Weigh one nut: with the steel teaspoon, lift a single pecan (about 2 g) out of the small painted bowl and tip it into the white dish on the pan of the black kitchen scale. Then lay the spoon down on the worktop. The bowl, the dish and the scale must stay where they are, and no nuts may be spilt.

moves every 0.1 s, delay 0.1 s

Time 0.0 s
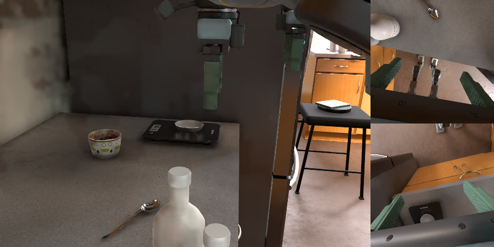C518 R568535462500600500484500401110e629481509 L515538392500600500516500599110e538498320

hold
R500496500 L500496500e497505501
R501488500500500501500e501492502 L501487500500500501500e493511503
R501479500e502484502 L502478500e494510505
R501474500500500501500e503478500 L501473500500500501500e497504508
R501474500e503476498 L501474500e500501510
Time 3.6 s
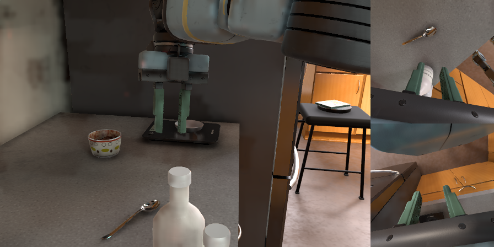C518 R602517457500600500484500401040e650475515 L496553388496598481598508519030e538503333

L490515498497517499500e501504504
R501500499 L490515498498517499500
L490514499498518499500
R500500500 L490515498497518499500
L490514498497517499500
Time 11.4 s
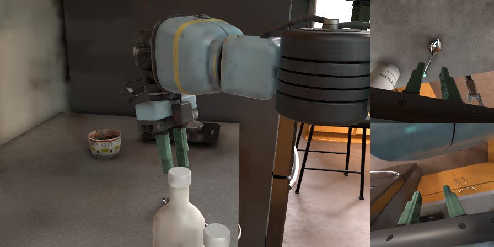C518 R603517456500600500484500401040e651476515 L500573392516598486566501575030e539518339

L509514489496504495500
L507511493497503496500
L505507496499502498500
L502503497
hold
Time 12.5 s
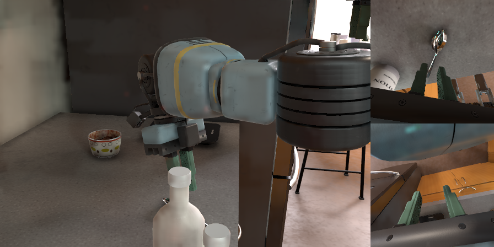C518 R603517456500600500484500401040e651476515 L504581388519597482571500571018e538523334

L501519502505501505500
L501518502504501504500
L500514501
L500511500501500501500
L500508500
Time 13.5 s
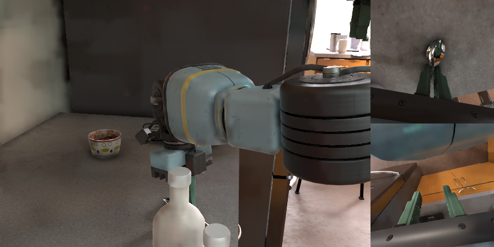C518 R604517456500600500484500401040e651476515 L505592389510599490572500569008e537528328

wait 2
L499501498
L498497498
L498491499499499500500
L499485501500498501500
L499481504501495501500
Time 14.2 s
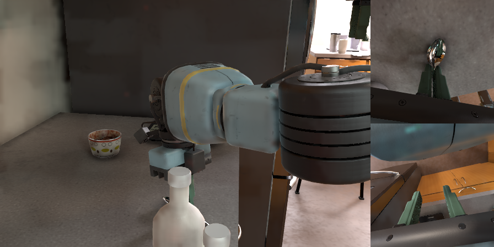C518 R603517456501600500484500401040e651476515 L504591389510599490572500570005e537527328

L497478507501493501500
L495477510501490502500
L493477512501487503500
L492477513501485504500e500485510
L492478513501484504500e501485510
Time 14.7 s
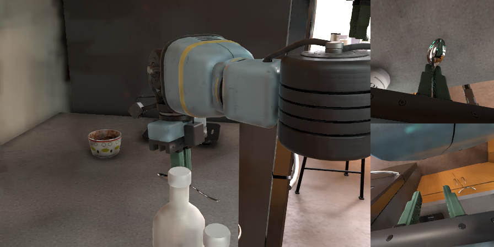C518 R603517456500600500484500401040e651476515 L502579393508599493559501581005e537522330

L492477513502484504500
L492477514502484504500
L492478514502483504500
L492479513502484504500
L493481511501487503500
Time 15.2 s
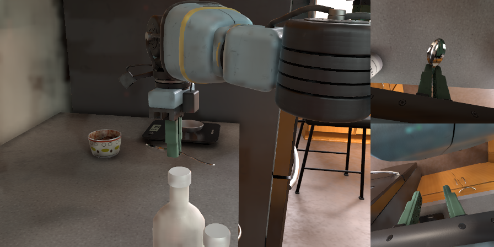C518 R603517456500600500484500401040e651476515 L498566401502600498531501595005e538515337

L494485509501489502500
L496489507501492502500
L498493504500495502500
L499497502500498501500
hold
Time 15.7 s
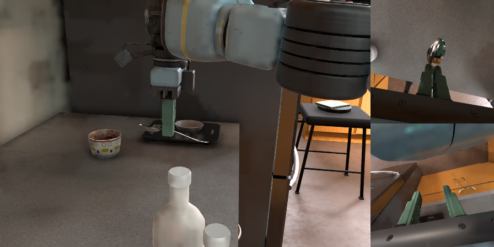C518 R603517456500600500484500401040e651476515 L495559405498600499512501599005e539511342

hold
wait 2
R498501499499501501500
R495502498498502502500
R491502497497503502500
R488503496497505503500e501497498
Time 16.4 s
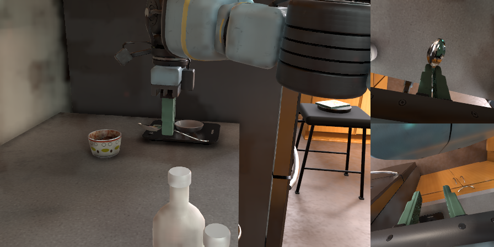C518 R603517456499600499483499401040e651476516 L495559405498600500512501599005e539511342

R484504494496507505500e502496498
R481505493494508506500e501498499
R477505494493509507500e501499499
R474506494492509508500e501499499 L500501500
R471505494491510509500e502499499
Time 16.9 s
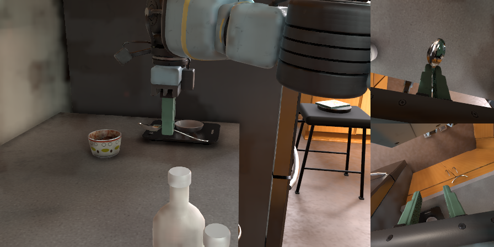C518 R593519453489599490470487405040e651475515 L495559405498600500512501599005e539511342

R469504494490512510500e502499499
R467504495489512510500e501499499
R465503497489512511500e502498499
R464502499488512512500e502499499
R464500500488512513500e503499499
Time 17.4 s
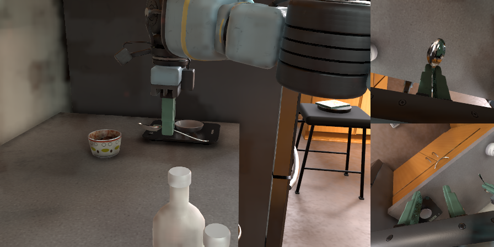C518 R575522451467592477455464418040e652474514 L495558405498600500512501599005e539511342

R464499502487512513500e503499499
R466498504486512513500e503499499 L500500500
R468496506486511514500e504499499
R470495507486509514500e504498498
R474494508486508513500e504498497
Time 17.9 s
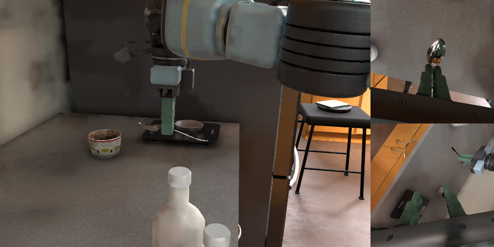C518 R556521453440573467452434442040e653473513 L495558405498600500512501599005e540510342

R477492508486507513500e505498497
R481491508486506513500e505498498
R486492509485504512500e505498498
R491491509485502512500e506497497
R494491509486502511500e505497497
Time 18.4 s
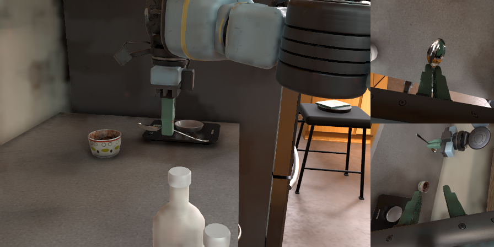C518 R544518457421546458466412468040e655472512 L495558405498600500512501599005e539511342

R498490508487500510500e505496497
R502491506487499510500e505496496
R506491506488498509500e505498497
R508492505488497508500e505499498
R510492504489496507500e504499498
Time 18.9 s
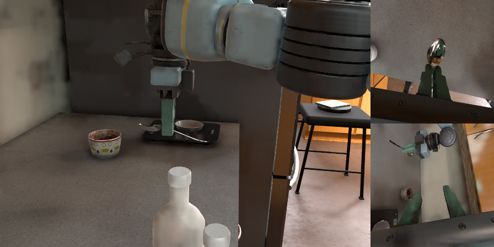C518 R544513461415520451482402490040e658471511 L495559405498600500512501599005e539511342

R511494504489496506500e503500499
R512493503490496505500e504499499
R512494502492496505500e503500499
R512495502493496504500e503500499
R511496502493496503500e502500499
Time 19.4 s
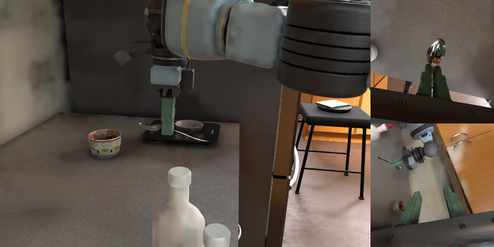C518 R551509463418498442496401510040e660470510 L495558405498600500512501599005e540511342

R510496502494496503500e502500499
R509498501495497502500e501500499
R507498501496498501500
R504498500498498501500
R502500500
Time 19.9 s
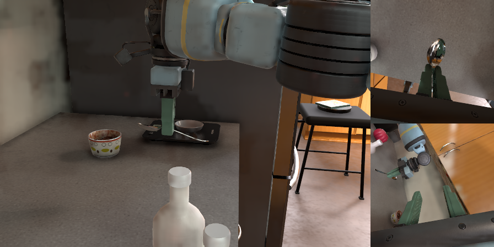C518 R556507464422487438499402521040e662470509 L495558405498600500512501599005e540511342

hold
hold
R499504499499500500500
R498509498498501500500
R497517497496501499500
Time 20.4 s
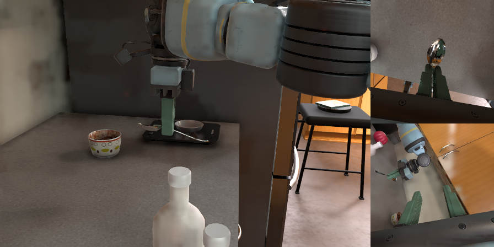C518 R557508464423486438500402522040e661471510 L495558405498600500512501599005e540511342

R496524495495501498500
R494530494494502498500
R493533493493503498500
R493535493492503498500
R494536493492503498500
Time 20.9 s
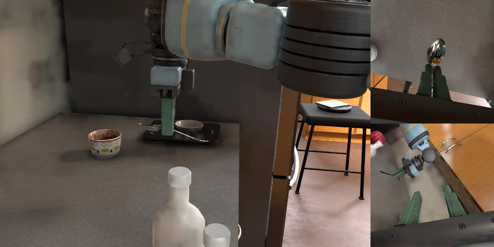C518 R554521461421482442498405532040e655487520 L495559405498600500512501599005e540511342

R493535492492502497500
R492534491492502497500
R490531489491503497500
R488528486489504497500
R484524482486505496500
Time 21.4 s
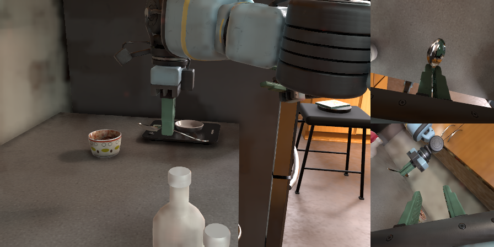C518 R550540456417476450496412547040e648517527 L495559405498600500512501599005e540511342

R481520479485505495500
R480517476484505495500
R480517475483506495500
R481516474483506495500
R482515473483505495500
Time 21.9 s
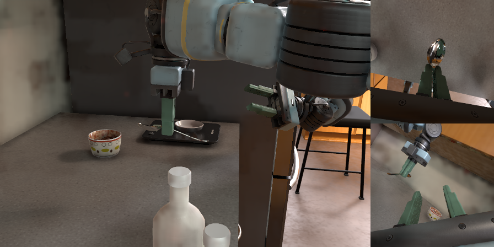C518 R539552444410471467496430571040e640555518 L495559405498600500512501599005e540511342

R484512471483505495500
R488510469483506495500
R491508468483506495500
R493507467482505495500
R494507466482505495500
